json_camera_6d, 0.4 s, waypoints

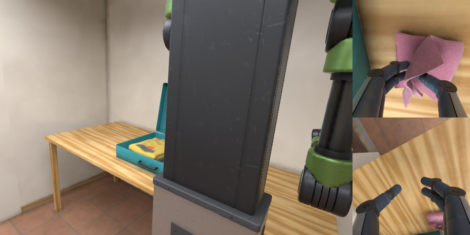R 613 281 856, -1 96 30, -81 16 -56, 38, tips 0 -28 146, 12 27 147, -12 27 147. L 261 362 1128, -12 95 28, 76 28 -59, 1, tips 0 7 141, 12 -10 144, -12 -11 145. Base. Camera 636, 6 -97 -23
{"right": {"position": [0.613, 0.281, 0.856], "rotation": [0.582, 0.246, -0.775, -0.813, 0.164, -0.558], "gripper": 0.038, "thumb": [0.000, -0.028, 0.146], "index": [0.012, 0.027, 0.147], "middle": [-0.012, 0.027, 0.147]}, "left": {"position": [0.261, 0.362, 1.128], "rotation": [0.639, -0.142, 0.756, 0.759, 0.275, -0.590], "gripper": 0.001, "thumb": [0.000, 0.007, 0.141], "index": [0.012, -0.010, 0.144], "middle": [-0.012, -0.011, 0.145]}, "base": [0.000, 0.000, 0.000]}

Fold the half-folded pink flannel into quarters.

{"right": {"position": [0.613, 0.281, 0.856], "rotation": [0.582, 0.246, -0.775, -0.813, 0.164, -0.558], "gripper": 0.038, "thumb": [0.000, -0.028, 0.146], "index": [0.012, 0.027, 0.147], "middle": [-0.012, 0.027, 0.147]}, "left": {"position": [0.261, 0.361, 1.128], "rotation": [0.639, -0.142, 0.756, 0.759, 0.275, -0.590], "gripper": 0.000, "thumb": [0.000, -0.013, 0.129], "index": [0.012, 0.009, 0.135], "middle": [-0.012, 0.008, 0.135]}, "base": [0.000, 0.000, 0.000]}
